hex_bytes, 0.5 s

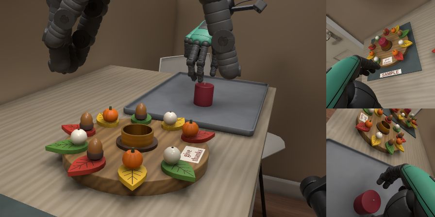R 118 197 863, 2 100 0, -61 1 -79, 60, tips 15 9 124, 24 84 125, 6 84 125, -10 40 66, -21 40 59. L -6 50 261, 0 100 0, 100 0 -7, 96, tips 15 12 123, 21 -106 124, 4 -106 125, -13 -107 122, -28 -104 102. Base. Camera 282, 2 32 95, 100 -6 0

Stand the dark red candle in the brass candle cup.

8097F895D7DC7EC7FF7AC8028418007F87BE8008007BF801800800800800800800800800800800800800000800800800800800800800800800800800800800800800800800800
